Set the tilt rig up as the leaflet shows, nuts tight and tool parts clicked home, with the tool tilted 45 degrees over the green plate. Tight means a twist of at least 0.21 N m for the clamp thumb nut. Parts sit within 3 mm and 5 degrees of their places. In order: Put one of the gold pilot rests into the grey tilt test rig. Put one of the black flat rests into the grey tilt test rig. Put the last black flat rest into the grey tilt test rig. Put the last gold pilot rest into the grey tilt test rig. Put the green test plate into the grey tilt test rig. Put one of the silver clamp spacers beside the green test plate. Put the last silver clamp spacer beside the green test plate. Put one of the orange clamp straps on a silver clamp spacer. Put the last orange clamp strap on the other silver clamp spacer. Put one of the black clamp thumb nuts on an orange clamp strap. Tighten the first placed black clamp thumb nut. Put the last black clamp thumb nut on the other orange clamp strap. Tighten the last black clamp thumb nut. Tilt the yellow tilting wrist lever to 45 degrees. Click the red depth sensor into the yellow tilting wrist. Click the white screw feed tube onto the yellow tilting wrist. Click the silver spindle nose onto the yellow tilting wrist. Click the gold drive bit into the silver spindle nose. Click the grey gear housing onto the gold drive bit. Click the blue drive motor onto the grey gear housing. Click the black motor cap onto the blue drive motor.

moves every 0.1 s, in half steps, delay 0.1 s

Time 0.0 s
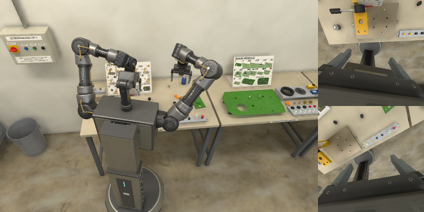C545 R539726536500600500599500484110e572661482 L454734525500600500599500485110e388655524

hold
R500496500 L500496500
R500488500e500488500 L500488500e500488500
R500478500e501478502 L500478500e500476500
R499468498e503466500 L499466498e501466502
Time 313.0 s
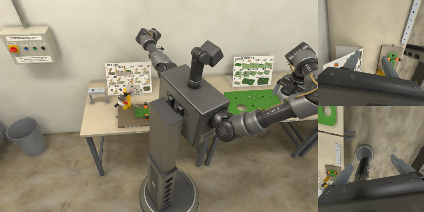C545 R658675438500600500553500415110e639610378 L495764636519595477502476403064e473674594

L467548548541536500500
L482562548542542504500
L504572546542546510500
L531578541539546512500
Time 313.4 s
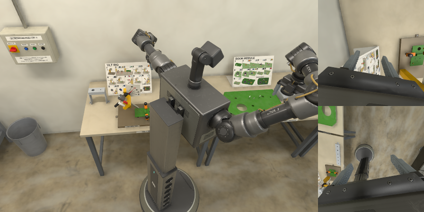C545 R658675438500600500553500415110e639611378 L489776646515599502473506404064e468676591

L556576540535548515500
L575566534531546519500
L585556531526544520500
L594544526524540519500
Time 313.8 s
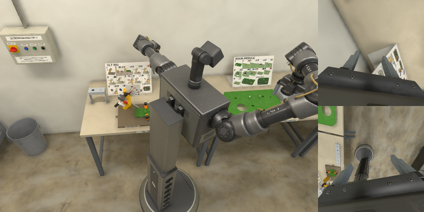C545 R659675438500600500553500415110e639611378 L501791654508597521441522422064e471692593

L601536526522538521500
L601524526519536520500
L606518525518534519500
L604510523516532520500
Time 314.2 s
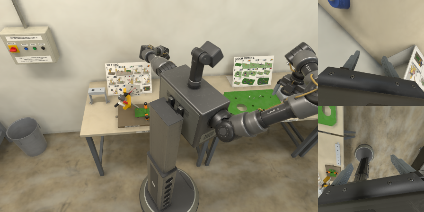C545 R658675438500600500553500415110e639611378 L521797660502594533420521445064e483709595

L607506521518532522500
L606500522516530520500
L609500522516528520500
L607500521518528522500
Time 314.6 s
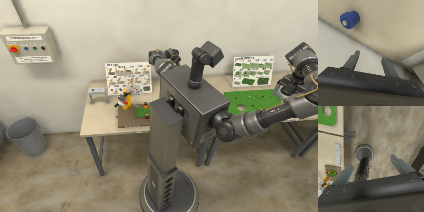C545 R659675438500600500553500415110e639611378 L540798664498590543408515464064e496716597

L605506517518526522500
L594522516515522519500
L573538513513518515500
L542550507508510509500
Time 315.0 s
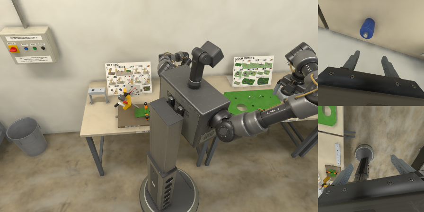C545 R659675438500600500553500415110e639611378 L564801668493584554401502485064e520723596

L517550502505504503500
L503538500
L497526500
L497512500
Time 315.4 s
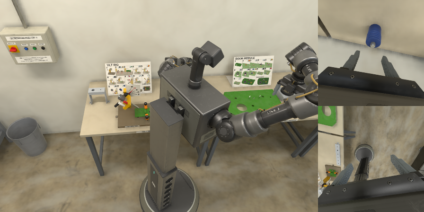C545 R659675438500600500553500415110e639611378 L568810669493582557401500488064e526727593

L499506498
hold
hold
hold
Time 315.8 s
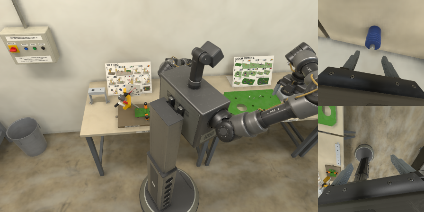C545 R659675438500600500553500415110e639611378 L568811669493582557401500488064e526728593

L497508500
L500518500
L502532499
L503544497
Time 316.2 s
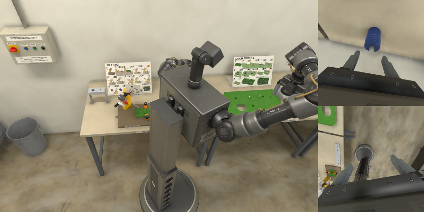C545 R658675438500600500553500415110e639611378 L568813669493582557401500488064e527728592

L500550497
L500548497
L500536500
L500522500
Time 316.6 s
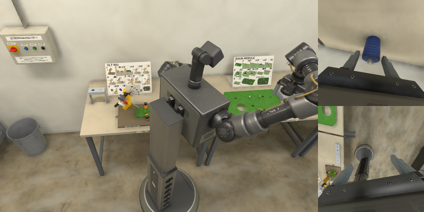C545 R659675438500600500553500415110e639611378 L568824669493582557401500488064e537734587

L502510499e525502490
L500504500500500500500
L502502499
hold
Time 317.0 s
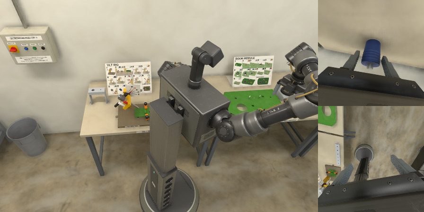C545 R659675438500600500553500415110e639610378 L568826669493582557401500488064e541734586

hold
L498500501500500500474
hold
hold
hold
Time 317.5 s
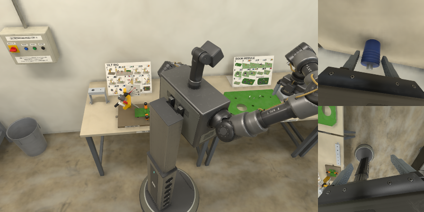C545 R659675438500600500553500415110e639610378 L568826669493582557401500488053e541734585

hold
hold
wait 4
L498486501499500498500
L491470505497498497500
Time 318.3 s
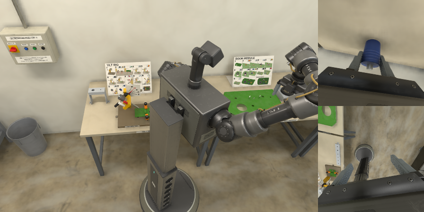C545 R659675438500600500553500415110e639610378 L568825669493582557401500488047e539734586

L469454507496494493500
L449448501495488488500
L425444487492484484500
L412444471489480480500
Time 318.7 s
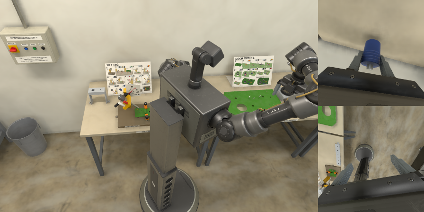C545 R659675438500600500553500415110e639610378 L558816668495585553402507480047e518728593

L407444462488478479500
L408448457488478479500
L407450452487474477500
L408454451485472476500
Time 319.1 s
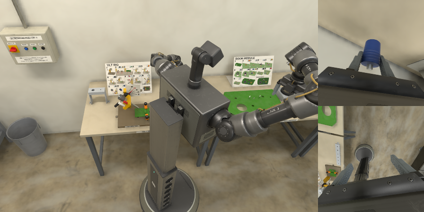C545 R658675438500600500553500415110e639610378 L539805660501589546409519464047e492718595

L407454450484470477500
L408456448482470478500
L409456445481468477500
L411456441481468477500
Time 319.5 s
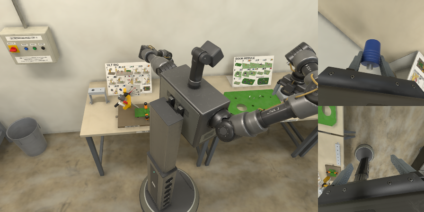C545 R658675438500600500553500415110e639610378 L520796649507593536423528443047e473698593

L411456439478466479500
L411458439475466479500
L412458440475464479500
L409458440476464481500e485402476
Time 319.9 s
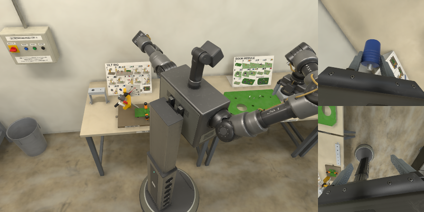C545 R659675438500600500553500415110e639610378 L504789638513596525441528424047e468677592

L409460440475462482500
L408460438473462483500
L408460435472462484500
L411460436473462486500
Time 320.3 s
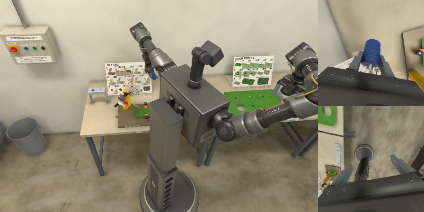C545 R658675438500600500553500415110e639610378 L483780624521597510470516406047e464657585

L413462435471462487500
L413462435471462490500
L411464433471462490500
L410464431470462491500
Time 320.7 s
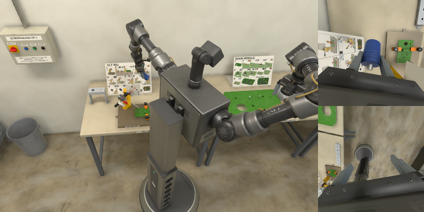C545 R659675438500600500553500415110e639610378 L465773610527596497498498400047e459650578

L413466432469464494500
L414466433471466496500
L416466432469466497500
L416468429470468498500
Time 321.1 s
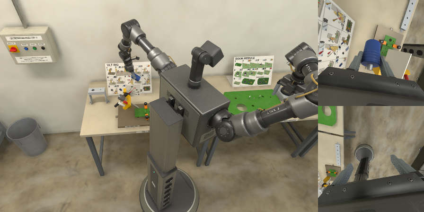C545 R658675438500600500553500415110e639610378 L447766596533593484523476406047e453648571

L415470428469468500500
L416470426470470501500
L417472424470472501500
L418474422471474503500
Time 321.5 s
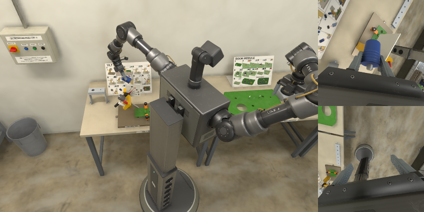C545 R658675438500600500553500415110e639610378 L430760581538588473543457421047e446650565

L421478420473474504500
L426482419474476506500
L438488424477480503500
L449496431480484504500
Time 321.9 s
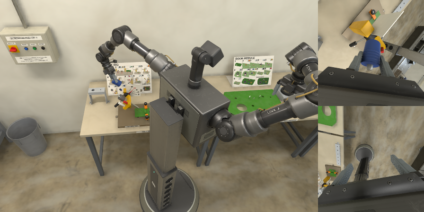C545 R658675438500600500553500415110e639610378 L414756564542583464557445439047e440655560

L460504435483486504500
L477516434484488506500
L495528434484488506500e470546473
L515534446485492504500e473546473
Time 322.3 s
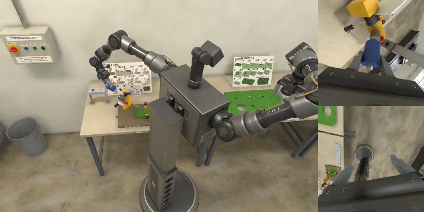C545 R658675438500600500553500415110e639610378 L408759550543580459564441452047e434662554

L532534466488494502500
L531528485493498501500
L522518495496498501500
L513508500
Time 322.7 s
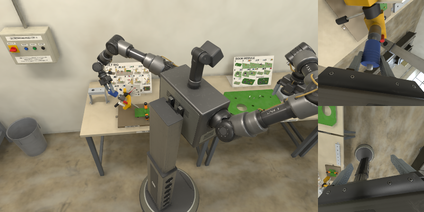C545 R658675438500600500553500415110e639610378 L413765546544578456566439457047e432666551

L507504502
hold
hold
hold
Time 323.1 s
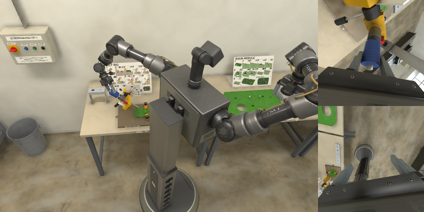C545 R658675438500600500553500415110e639610378 L414766546544578456567439458047e431667551

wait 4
L502498499
hold
hold
hold
L503500500
L507504499
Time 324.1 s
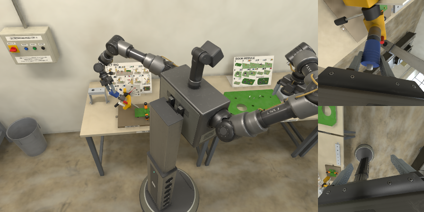C545 R658675438500600500553500415110e639610378 L415766546544578456567439458047e431666551

L508506501
L508506501
L508506501
L508506501
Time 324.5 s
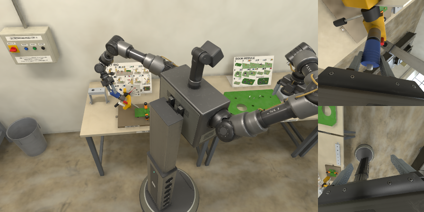C545 R658675438500600500553500415110e639610378 L416768546544578456567439458047e431667551

L508506501
L508506501
L508506501
L506504501
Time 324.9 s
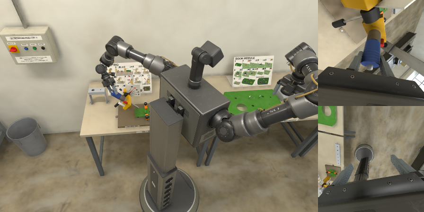C545 R658675438500600500553500415110e639610378 L418769546544578455567439458047e431667550

L506502501
L506504501
L508506501
L508506501
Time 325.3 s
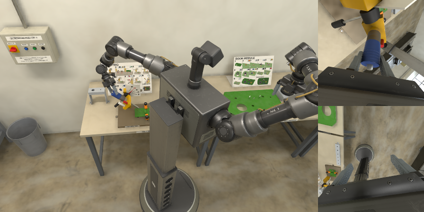C545 R658675438500600500553500415110e639610378 L418770546544578456567438458047e431668550

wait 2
L507506502
L506504501
hold
L504502502
hold
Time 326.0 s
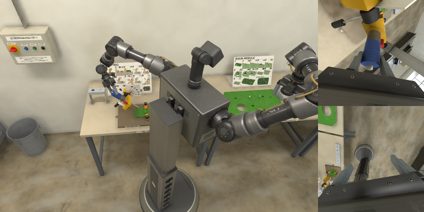C545 R658675438500600500553500415110e639610378 L418770546544578456567438458047e431668550

L503500500
hold
hold
L503502500500500500514
L503502500500500500510
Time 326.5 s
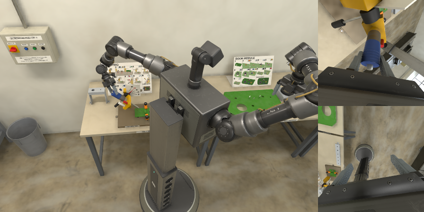C545 R658675438500600500553500415110e639610378 L418770546544578455567438458047e431667550

hold
hold
L494494499
L480482498
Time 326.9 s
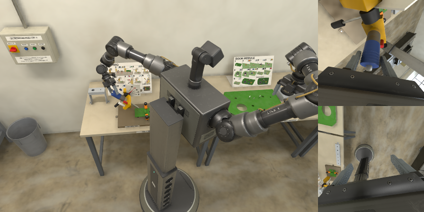C545 R659675438500600500553500415110e639610378 L419769546544578455567438458057e431667550

L466466497
L452452495
L469452515502502499500e510500518
L510466556506504495500
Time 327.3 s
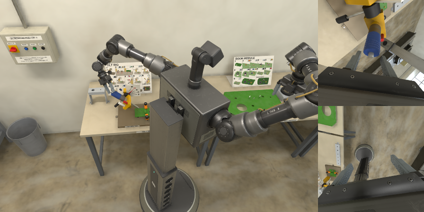C545 R658675438500600500553500415110e639610378 L411761546544578456567439457057e432666553

L553484583508504494504
L578496583509506495500
L589502574511506494500
L594504568512506493497
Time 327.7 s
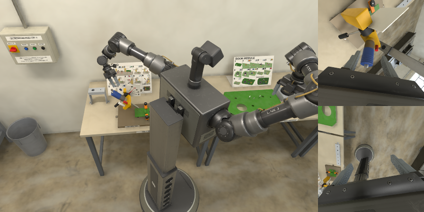C545 R658675439500600500553500415110e639610378 L422759561545579458563439452061e434664556

L599506564512506493500
L598508562514506491500
L599510564514506491500
L600514563515506493500
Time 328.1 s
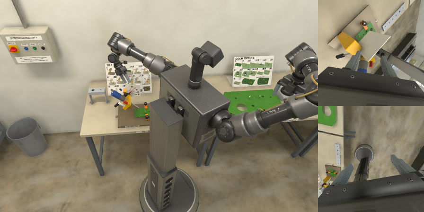C545 R658675438500600500553500415110e639610378 L443761575547580463557441443058e434663554

L601514560515508493500
L599514558515508493500
L602514558516508492500
L602516556518508493500
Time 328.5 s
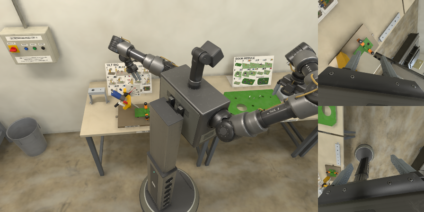C545 R659675438500600500553500415110e639610378 L466764589549582470550445433058e433670556

L601518554518508493500
L601520554518508493500
L604520554518510493500
L603520553516510494500
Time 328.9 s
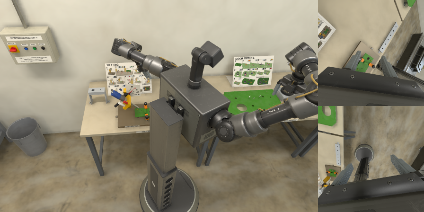C545 R658675438500600500553500415110e639610378 L485768599551583476544451425058e435675561

L604522552518510493500e532540546
L602524551518508493500
L602524551519508495500
L602528548517508496500
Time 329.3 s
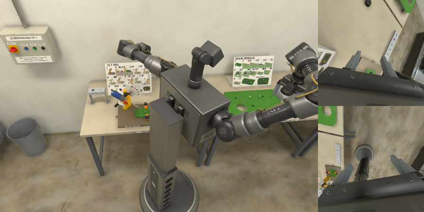C545 R658675438500600500553500415110e639610378 L509773611553583483536460415058e445684573

L603530547517510496500
L602530548517510496500
L602532548519508498500
L601534544519508498500
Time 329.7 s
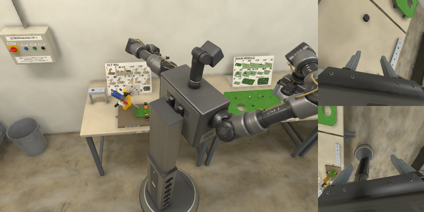C545 R659675438500600500553500415110e639610378 L531779621554583490528470409058e459687586

L598538541517508496500
L601540541517508496500
L598544541517508499500
L599548538517508499500
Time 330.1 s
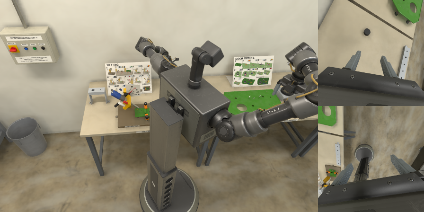C545 R658675438500600500553500415110e639610378 L552787630556583496522481404058e478690596

L595554534514508499500
L592558530514506499500e604536526
L590566527516506500500
L585574521516506500500
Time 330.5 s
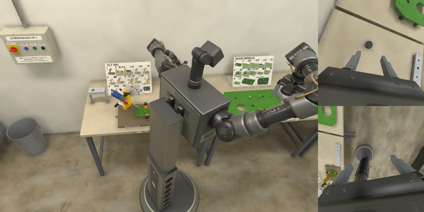C545 R659675438500600500553500415110e639610378 L570797636557582501517489402058e494696601

L573584510513506500500
L558586501510504500500
L539582494510504500500
L520572489
